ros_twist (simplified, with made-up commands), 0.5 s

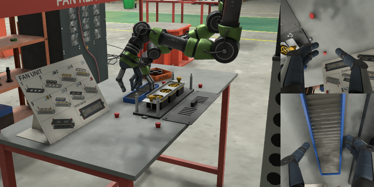R 617 -38 31, 0 0 -100, -100 -1 0, 95, tips 0 -57 145, 12 56 147, -12 55 147. L 470 345 177, 0 0 -100, 42 91 0, 43, tips 0 31 145, 12 -30 147, -12 -30 147. Base. Camera -261 1616 647, 45 -83 -32, -88 -47 -1

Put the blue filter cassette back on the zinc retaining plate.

right_twist: {linear: {x: 0.000, y: 0.000, z: -0.001}, angular: {x: 0.00, y: 0.00, z: 0.00}}
right_gripper: {position: 0.075}
right_thumb: {thumb_x: 0.000, thumb_y: 0.025, thumb_z: 0.000}
right_index: {index_x: 0.000, index_y: -0.024, index_z: 0.001}
right_middle: {middle_x: 0.000, middle_y: -0.023, middle_z: 0.000}
left_twist: {linear: {x: 0.000, y: 0.000, z: 0.000}, angular: {x: 0.00, y: 0.00, z: 0.00}}
left_gripper: {position: 0.044}
left_thumb: {thumb_x: 0.000, thumb_y: 0.000, thumb_z: 0.000}
left_index: {index_x: 0.000, index_y: 0.000, index_z: 0.000}
left_middle: {middle_x: 0.000, middle_y: 0.000, middle_z: 0.000}
cmd_vel: {linear: {x: 0.000, y: 0.000}, angular: {z: 0.000}}
